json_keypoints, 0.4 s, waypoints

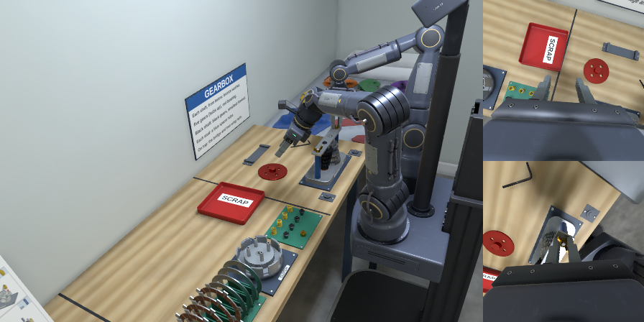R 336 -196 153, 0 0 -100, -84 -54 0, 15. L 416 140 205, 55 10 -83, 19 -98 0, 50. Base. Camera -97 1165 860, 47 -71 -52, -86 -51 -9
{"right": {"points": [336.6, -195.4, 273.3, 350.9, -186.4, 153.2, 321.7, -205.1, 153.4]}, "left": {"points": [349.3, 127.3, 304.5, 422.2, 105.3, 205.4, 409.3, 173.8, 205.2]}, "base": [0.0, 0.0, 0.000]}

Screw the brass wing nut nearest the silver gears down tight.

{"right": {"points": [324.5, -195.8, 316.4, 353.8, -177.1, 196.4, 295.3, -215.0, 196.4]}, "left": {"points": [350.7, 127.6, 304.5, 422.3, 105.7, 204.5, 409.1, 174.1, 204.4]}, "base": [-0.1, 0.3, 0.000]}
